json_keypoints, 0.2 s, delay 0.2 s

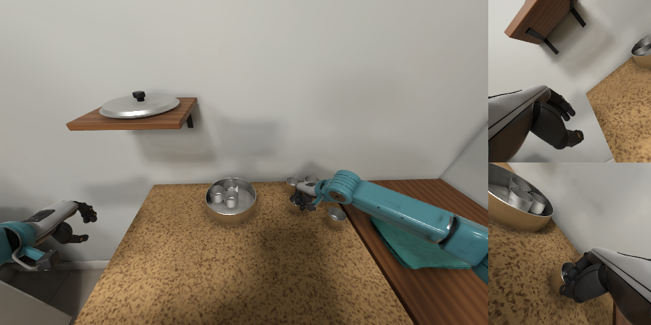R 595 -238 821, 2 0 -100, 97 24 2, 0, tips 15 39 124, 21 52 125, 4 55 125. L 459 388 932, 30 4 -95, -95 -12 -30, 31, tips 15 -24 124, 21 -70 126, 4 -70 125. Base. Head -3 35. Camera 178 -4 1325, 81 -4 -58, -5 -100 0
{"right": {"points": [591.9, -238.5, 941.3, 585.1, -240.5, 821.1, 604.5, -235.6, 821.5], "thumb": [15.3, 38.9, 124.2], "index": [21.1, 52.2, 125.1], "middle": [4.3, 55.0, 125.2]}, "left": {"points": [422.9, 383.5, 1046.7, 434.9, 384.9, 924.7, 482.9, 391.2, 940.0], "thumb": [15.0, -23.9, 124.4], "index": [20.7, -69.8, 125.8], "middle": [4.4, -69.6, 125.4]}, "base": [0.0, 0.0, 0.000], "head": [-0.050, 0.618]}

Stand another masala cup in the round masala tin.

{"right": {"points": [591.9, -238.5, 944.8, 585.2, -240.4, 824.6, 604.6, -235.6, 825.1], "thumb": [16.2, 51.5, 119.9], "index": [20.1, 43.2, 122.1], "middle": [4.4, 50.0, 123.3]}, "left": {"points": [422.9, 383.5, 1046.8, 435.0, 385.0, 924.8, 482.8, 391.2, 940.0], "index": [20.7, -69.0, 125.8], "middle": [4.4, -68.8, 125.3]}, "head": [-0.048, 0.617]}
